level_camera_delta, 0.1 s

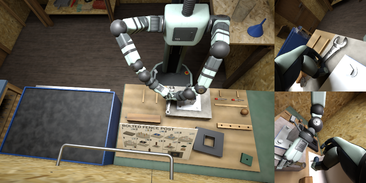R 101 918 344, 28 94 -20, 77 -34 -54, 20, tips 14 17 90, 14 62 92, 5 36 62, -8 34 56. L 138 1067 384, -1 100 1, 97 1 -25, 7, tips 14 -24 91, 15 -51 92, 5 -36 62, -8 -34 55. Base. Camera 1136, -8 92 39, 100 9 0

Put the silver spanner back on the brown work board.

R500500500500500500499t500500500i500500500m500500500r500500499 L500501500500500500493t501497498i501504498m500500497r500500498 B500500500
